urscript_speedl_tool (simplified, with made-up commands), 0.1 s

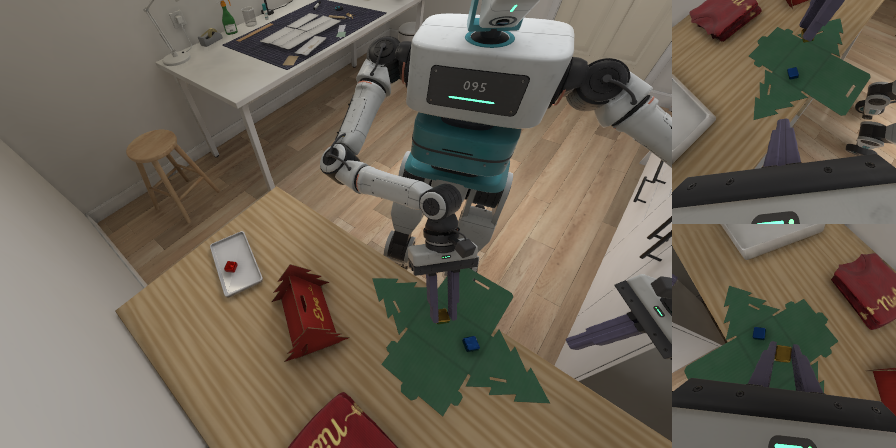R 179 685 275, 6 85 -53, -99 0 -12, 29. L 420 672 202, -53 85 -3, -6 -1 100, 0. Base. Camera 775, -7 78 62, 100 9 0

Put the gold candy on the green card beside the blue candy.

right: speedl(in_tool([-0.053, -0.076, 0.143, 0.04, 0.02, -0.04]), a=5)
right: rq_move(207)
left: speedl(in_tool([0.000, 0.000, 0.000, 0.00, 0.00, 0.00]), a=5)
left: rq_move(255)
set_base([0.000, 0.000, 0.00])
